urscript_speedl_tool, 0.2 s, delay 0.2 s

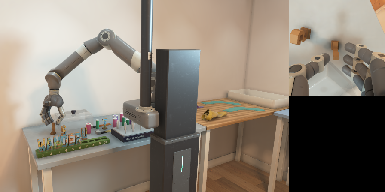R -555 474 1450, -9 100 2, -99 -9 14, 30, tips 0 -28 176, 30 26 178, 0 25 178, -30 25 178. Base. Camera 555, 0 21 98, 100 -2 0

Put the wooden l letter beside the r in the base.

speedl(in_tool([0.001, -0.001, 0.007, 0.00, 0.00, 0.00]), a=5)
rq_move(204)
set_thumb([0.000, 0.000, 0.000])
set_index([0.000, 0.000, 0.000])
set_middle([0.000, 0.000, 0.000])
set_ring([0.000, 0.000, 0.000])
set_base([0.000, 0.000, 0.00])
